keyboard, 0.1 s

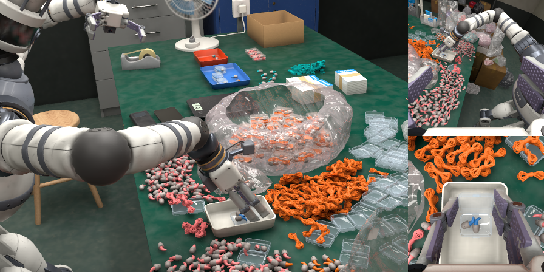R 64 631 947, 51 85 12, 23 0 -97, 53. L -244 327 1312, 27 26 -93, -90 -28 -34, 120. Camera 1410, -3 43 90, 100 7 0

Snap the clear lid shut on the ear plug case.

R> a3 i1 l4 x3
